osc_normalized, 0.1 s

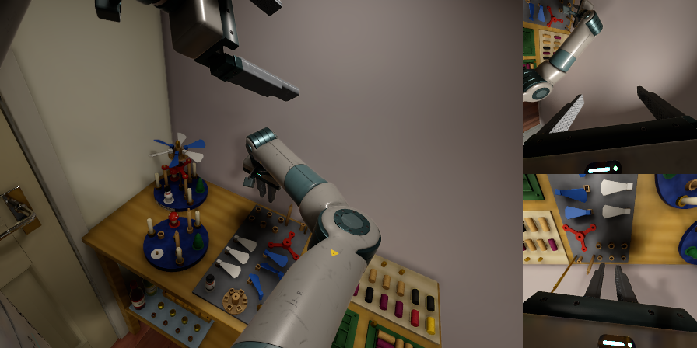R 756 64 976, 32 1 -95, -3 100 0, 25. L 518 -39 1504, 87 -20 -44, 46 64 61, 128. Base. Camera 163 -259 1610, 66 40 -63, 60 -79 12

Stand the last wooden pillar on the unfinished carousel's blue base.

[0.089, -0.077, -0.012, -0.001, -0.010, -0.030, 0.62, 0.000, -0.002, 0.000, 0.000, 0.000, 0.000, -1.00, 0.000, 0.000, 0.000]
